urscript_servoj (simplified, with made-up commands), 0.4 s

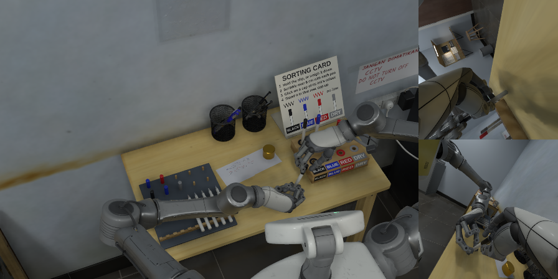R joints 66 92 -79 116 -23 43 100, 479 -220 134, -1 37 -93, 17 91 37, 17, tips 16 34 134, 26 67 135, 7 68 135, -11 43 71. L joints 75 37 -93 111 -36 1 22, 476 -179 52, 57 -77 -30, 82 54 17, 4, tips 17 -41 134, 26 -61 135, 9 -61 136, -10 -40 65. Torso joints 523. Base. Camera -451 394 1602, 60 -20 -77, -35 -94 -3
right: servoj([1.1537, 1.6135, -1.3793, 2.0216, -0.3994, 0.7456, 1.7412])
right: rq_move(214)
right: set_thumb([0.016, 0.034, 0.134])
right: set_index([0.026, 0.067, 0.135])
right: set_middle([0.007, 0.068, 0.135])
right: set_ring([-0.011, 0.043, 0.071])
left: servoj([1.3061, 0.6472, -1.6270, 1.9340, -0.6349, 0.0121, 0.3818])
left: rq_move(245)
left: set_thumb([0.017, -0.041, 0.134])
left: set_index([0.026, -0.061, 0.135])
left: set_middle([0.009, -0.061, 0.136])
left: set_ring([-0.010, -0.040, 0.065])
set_torso([0.523])
set_base([0.000, 0.000, 0.0000])

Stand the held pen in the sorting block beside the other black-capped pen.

right: rq_move(234)
right: set_thumb([0.017, 0.038, 0.134])
right: set_index([0.026, 0.063, 0.135])
right: set_middle([0.007, 0.064, 0.135])
right: set_ring([-0.011, 0.044, 0.071])
left: rq_move(244)
left: set_thumb([0.017, -0.040, 0.134])
left: set_index([0.026, -0.062, 0.135])
left: set_middle([0.009, -0.062, 0.136])
left: set_ring([-0.010, -0.041, 0.064])
